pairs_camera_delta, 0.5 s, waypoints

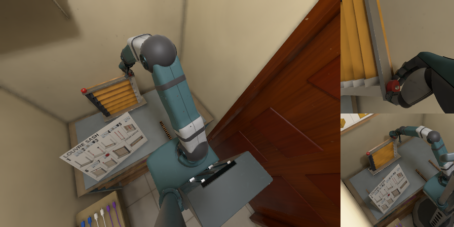R -285 -287 812, 18 19 97, -88 -41 24, 24, tips 15 28 124, 20 68 126, 4 67 125. Base. Camera 1695, 0 -51 -86

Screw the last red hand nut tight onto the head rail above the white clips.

position x=+0 y=-1 z=+0 rotation rx=-5.6 ry=+0.8 rz=+8.7 grip=-17 thumb thumb_x=+3 thumb_y=+31 thumb_z=-12 index index_x=+0 index_y=-24 index_z=-9 middle middle_x=+1 middle_y=-10 middle_z=-3 | base forward=+0 left=+0 turn_left=+0.0
